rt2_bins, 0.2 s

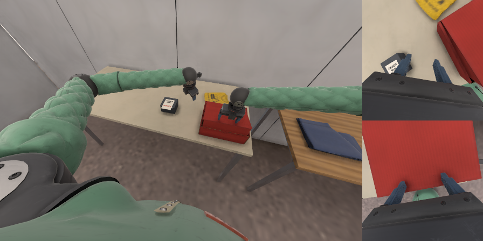R 678 -101 171, 22 0 -97, 3 -100 0, 90. L 798 155 205, 43 -2 -90, -61 -75 -27, 56. Base. Head 17 49. Camera 140 23 717, 62 19 -76, 29 -96 0

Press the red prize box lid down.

0 128 128 120 128 133 128 46 114 145 123 144 114 112 143 128 128 128 128 128
